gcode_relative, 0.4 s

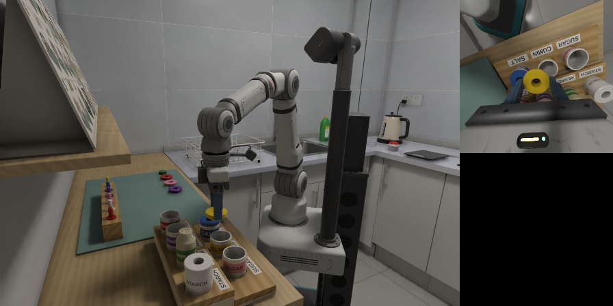R 251 445 128, 0 0 -100, -39 92 0, 53. Base. Camera 84 1053 435, 20 -95 -24, -98 -21 0

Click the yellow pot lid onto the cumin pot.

G91 G1 X-14.8 Y19.5 Z-21.4 A0.0 B0.0 C0.0 S45.3
